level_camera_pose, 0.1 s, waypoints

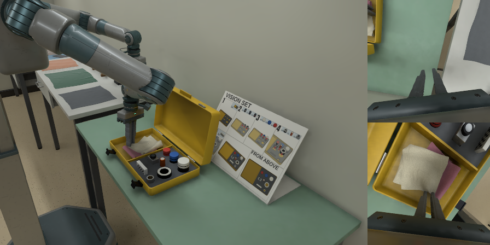R -245 719 1150, -8 99 -12, -54 -14 -83, 12. L -261 576 1521, 0 100 0, -81 0 59, 24. Base. Camera 743, 0 47 88, 100 -1 0
R439680537492599488446486417012 L435644630500600500419500559024 B500500500

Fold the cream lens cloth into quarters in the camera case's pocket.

R438680537491599487446484417012
